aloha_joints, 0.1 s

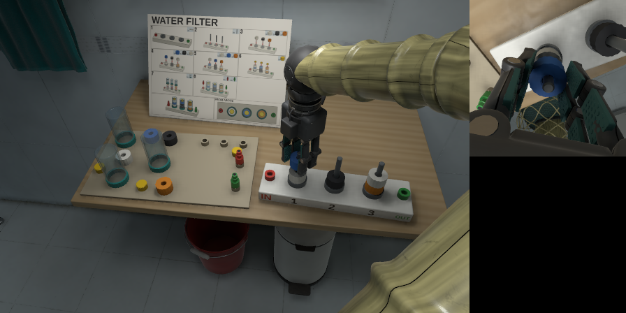R joints 135 34 36 104 -56 -61 76, 737 -216 117, 0 0 -100, -53 -85 0, 39. Torso joints 583. Base. Camera 159 -322 722, 63 29 -72, 36 -93 -6
[2.352, 0.590, 0.624, 1.820, -0.985, -1.069, 1.324, 0.35, 0.583, 0.000, 0.000, 0.000]

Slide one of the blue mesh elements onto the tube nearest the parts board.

[2.334, 0.587, 0.612, 1.831, -1.005, -1.036, 1.336, 0.32, 0.583, 0.000, 0.000, 0.000]
